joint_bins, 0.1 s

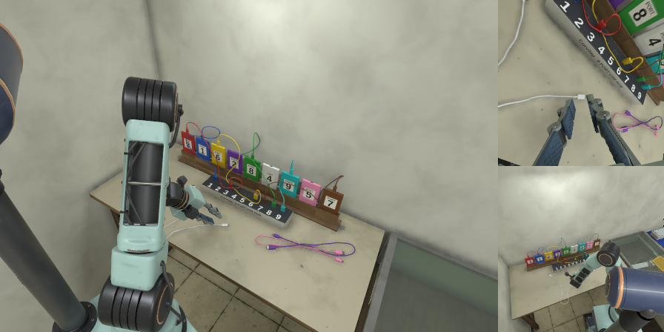R joints -35 30 19 135 -95 40 71, 396 235 70, 58 -10 -81, 75 -33 58, 26. Torso joints 346. Base. Camera -33 -328 865, 57 53 -62, 70 -71 3

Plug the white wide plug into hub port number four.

131 126 129 131 121 124 147 47 128 128 128 128
